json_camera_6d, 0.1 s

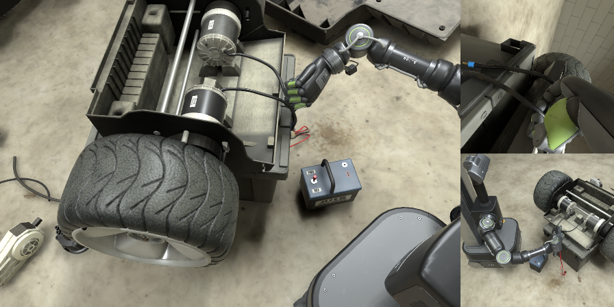R 133 -142 908, -81 9 58, -22 87 -44, 0, tips 18 39 98, 22 59 96, 7 50 61, -12 48 55, -26 46 51. Camera 1119, -10 -47 -88
{"arm": {"position": [0.133, -0.142, 0.908], "rotation": [0.545, 0.484, 0.685, -0.220, 0.871, -0.440], "gripper": 0.000, "thumb": [0.018, 0.039, 0.098], "index": [0.022, 0.059, 0.096], "middle": [0.007, 0.050, 0.061], "ring": [-0.012, 0.048, 0.055], "little": [-0.026, 0.046, 0.051]}}

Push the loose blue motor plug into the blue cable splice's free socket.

{"arm": {"position": [0.133, -0.142, 0.908], "rotation": [0.544, 0.483, 0.686, -0.220, 0.871, -0.439], "gripper": 0.000, "thumb": [0.019, 0.046, 0.094], "index": [0.023, 0.053, 0.093], "middle": [0.007, 0.050, 0.062], "ring": [-0.012, 0.047, 0.055], "little": [-0.025, 0.046, 0.051]}}
